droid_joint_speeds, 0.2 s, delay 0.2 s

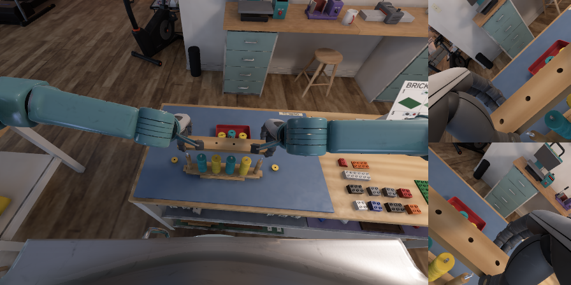R joints 72 48 -95 131 29 -85 93, 398 -164 229, 0 0 -100, 100 -7 0, 41, tips 16 19 124, 24 75 126, 7 75 125. L joints 87 33 -109 123 35 -77 99, 418 92 229, 0 0 -100, -100 8 0, 41, tips 15 -18 124, 24 -75 126, 7 -75 125. Torso joints 443. Base. Head 0 56. Camera 101 0 688, 56 0 -83, 0 -100 0

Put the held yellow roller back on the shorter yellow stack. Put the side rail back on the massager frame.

[-0.26, -0.09, -0.17, -0.28, -0.37, 0.23, 0.10, 0.72, 0.000, 0.000, 0.000, 0.000, 0.000, 0.000, 0.000, 0.000, 0.000, -0.21, -0.12, -0.24, -0.29, -0.33, 0.22, 0.17, 0.73, 0.000, 0.000, 0.000, 0.000, 0.000, 0.000, 0.000, 0.000, 0.000, -0.002, 0.000, 0.000, 0.00, 0.00, 0.00]
